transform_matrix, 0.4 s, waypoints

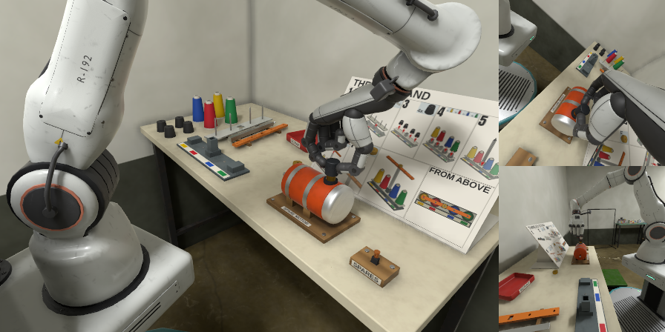R 441 -275 134, 1 0 -100, 28 96 0, 11, tips 22 43 154, 25 86 157, 9 64 89, -15 61 79, -31 59 72. Base. Camera -114 -430 431, 75 48 -46, 54 -84 -1
matrix: -0.961 0.278 0.007 0.441 0.278 0.961 0.000 -0.275 -0.007 0.002 -1.000 0.134; gripper: 0.011; thumb: 0.022 0.043 0.154; index: 0.025 0.086 0.157; middle: 0.009 0.064 0.089; ring: -0.015 0.061 0.079; little: -0.031 0.059 0.072
base: 0.000 0.000 0.000

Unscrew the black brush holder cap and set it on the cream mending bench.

matrix: -0.712 0.703 0.003 0.441 0.703 0.712 -0.009 -0.277 -0.008 -0.004 -1.000 0.133; gripper: 0.015; thumb: 0.022 0.040 0.154; index: 0.025 0.088 0.157; ring: -0.015 0.062 0.079; little: -0.030 0.059 0.072
